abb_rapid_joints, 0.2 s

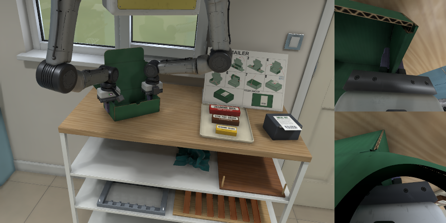R joints -2 21 -54 96 11 -78 44, 236 -98 24, 0 0 -100, 16 -99 0, 9. L joints -16 17 -39 101 3 -78 51, 199 124 29, 0 1 -100, -17 99 1, 8. Torso joints 759. Base. Camera -960 308 659, 81 -34 -48, -35 -93 6
T_ROB_R: MoveAbsJ [-2.1,20.9,-53.6,95.6,10.6,-77.6,43.9], vmax, fine, tool0;
T_ROB_R: g_MoveTo 8.9;
T_ROB_L: MoveAbsJ [-16.1,17.2,-38.8,101.1,2.5,-78.1,50.8], vmax, fine, tool0;
T_ROB_L: g_MoveTo 8.4;
Set_torso [759.0];
Set_base [0.0,0.0,0.0];

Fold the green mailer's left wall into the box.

T_ROB_R: MoveAbsJ [-2.2,21.0,-53.6,94.2,10.7,-76.1,43.6], vmax, fine, tool0;
T_ROB_R: g_MoveTo 0.9;
T_ROB_L: MoveAbsJ [-15.7,16.4,-39.2,99.3,1.2,-78.3,51.2], vmax, fine, tool0;
T_ROB_L: g_MoveTo 7.2;
Set_torso [757.9];
